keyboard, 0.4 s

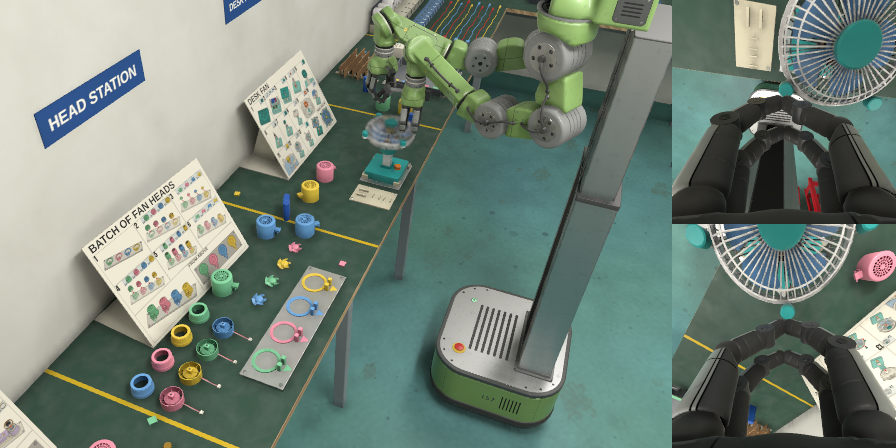R 170 958 1812, -1 100 0, -95 -1 -32, 0, tips 19 -3 146, 18 6 146, -18 5 145, -18 -5 145. L 252 962 1621, 0 100 0, 27 0 96, 0, tips 18 3 145, 18 -7 146, -18 -4 146, -18 5 146. Base. Camera 1197, 2 64 77, 100 -3 0

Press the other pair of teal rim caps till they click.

R> d73 r9 w3 e20 thumb 0 -1 1 index 0 2 2 middle 0 2 2 ring 0 -2 2 L> a15 r42 s2 q25 thumb 0 2 1 index 0 -2 1 middle 0 -2 1 ring 0 2 1
